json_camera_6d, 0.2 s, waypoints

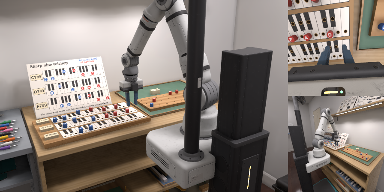R -62 36 1431, 2 95 32, 87 -17 45, 31. Base. Camera 586, -2 -94 -33
{"arm": {"position": [-0.062, 0.036, 1.431], "rotation": [-0.484, -0.269, 0.833, 0.875, -0.174, 0.452], "gripper": 0.031}, "base": [0.000, 0.000, 0.000]}

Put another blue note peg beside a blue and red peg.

{"arm": {"position": [-0.024, 0.024, 1.465], "rotation": [-0.479, -0.270, 0.835, 0.877, -0.171, 0.448], "gripper": 0.031}, "base": [0.000, 0.000, -0.001]}
